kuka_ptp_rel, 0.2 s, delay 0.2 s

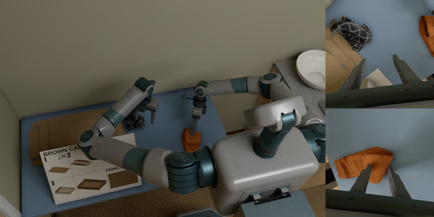R joints 67 13 -104 71 -82 67 -8, 531 1 40, -35 18 -92, 81 -43 -39, 45. L joints 53 44 -63 105 65 -96 23, 572 263 177, 0 0 -100, -50 -87 0, 74. Torso joints 890. Base. Camera -306 437 1550, 55 -17 -82, -24 -97 4

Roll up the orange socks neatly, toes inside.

; hold
